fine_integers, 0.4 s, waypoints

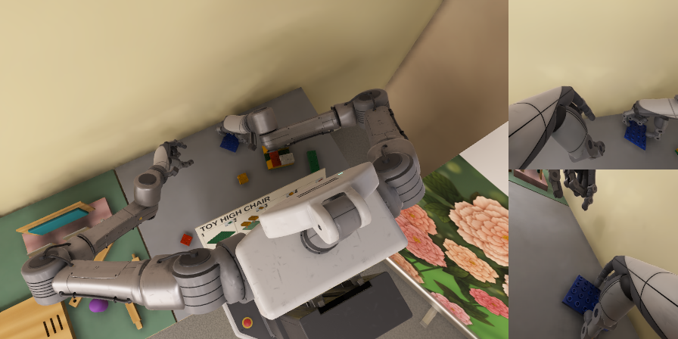R 550 -43 12, 0 0 -100, 75 67 0, 31, tips 14 18 123, 16 83 124, 7 47 80, -11 43 71. L 524 140 112, 0 -68 -73, -100 0 0, 27, tips 14 -21 134, 16 -81 135, 7 -47 80, -11 -43 71. Base. Camera 16 186 1335, 28 -18 -94, -45 -89 4
55043,-4300,1193,12809,28659,-53,3076,1429,1804,12275,1619,8336,12433,714,4664,7970,-1113,4324,7131,52447,13960,11237,17854,-17828,6998,2688,1368,-2054,13370,1635,-8062,13544,690,-4662,8040,-1063,-4348,7108,0,0,0

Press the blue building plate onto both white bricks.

55087,-4354,1032,12817,28642,-45,2349,1529,2304,12176,1735,7816,12305,714,4699,7895,-1113,4324,7139,52442,13960,11233,17850,-17824,7000,2670,1368,-2068,13371,1627,-8042,13545,689,-4669,8057,-1063,-4348,7117,-21,1,0
